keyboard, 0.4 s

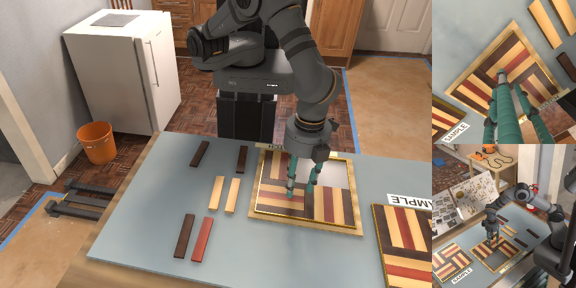R 190 603 548, -1 100 0, -97 -1 24, 50. Base. Camera 667, -2 64 77, 100 4 0

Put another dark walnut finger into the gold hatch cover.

> a74 r3 w51
